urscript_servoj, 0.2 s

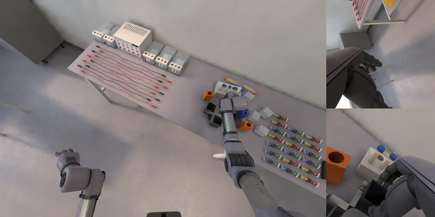R joints 19 15 64 -2 -50 28, 570 -446 104, 0 0 -100, 88 -47 -1, 42, tips 15 17 124, 23 75 125, 5 75 125, -12 43 56, -28 40 51. L joints -40 15 137 -35 -85 0, 189 449 262, -34 69 -63, -94 -21 27, 96, tips 15 12 123, 26 -105 124, 5 -106 125, -16 -106 122, -40 -102 103. Torso joints 649. Base. Camera 216 -2 917, 36 -1 -93, -3 -100 0
servoj([0.3267, 0.2559, 1.1159, -0.0432, -0.8697, 0.4937]) # right
rq_move(143) # right
set_thumb([0.015, 0.017, 0.124]) # right
set_index([0.023, 0.075, 0.125]) # right
set_middle([0.005, 0.075, 0.125]) # right
set_ring([-0.012, 0.043, 0.056]) # right
set_little([-0.028, 0.040, 0.051]) # right
servoj([-0.7002, 0.2612, 2.3914, -0.6139, -1.4830, 0.0036]) # left
rq_move(0) # left
set_thumb([0.015, 0.012, 0.123]) # left
set_index([0.026, -0.105, 0.124]) # left
set_middle([0.005, -0.106, 0.125]) # left
set_ring([-0.016, -0.106, 0.122]) # left
set_little([-0.040, -0.102, 0.103]) # left
set_torso([0.649])
set_base([0.000, 0.000, 0.0000])

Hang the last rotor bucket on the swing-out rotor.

servoj([0.3266, 0.2556, 1.1163, -0.0432, -0.8706, 0.4937]) # right
rq_move(130) # right
set_thumb([0.015, 0.014, 0.124]) # right
set_index([0.023, 0.078, 0.126]) # right
set_middle([0.005, 0.078, 0.126]) # right
set_ring([-0.012, 0.042, 0.056]) # right
set_little([-0.027, 0.040, 0.051]) # right
